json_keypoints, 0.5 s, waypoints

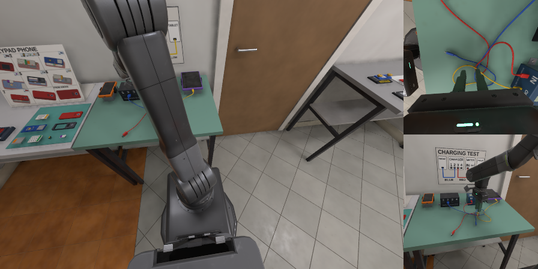R 477 160 914, 1 0 -100, 97 24 1, 22. Base. Camera -96 -8 1395, 59 -7 -80, -12 -99 0
{"arm": {"points": [476.2, 159.4, 1034.0, 456.9, 154.5, 913.8, 497.4, 164.6, 914.2]}, "base": [0.0, 0.0, 0.000]}

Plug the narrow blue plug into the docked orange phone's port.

{"arm": {"points": [425.2, 178.7, 1030.4, 415.7, 161.0, 910.3, 436.3, 197.3, 910.6]}, "base": [-0.1, 0.0, 0.000]}
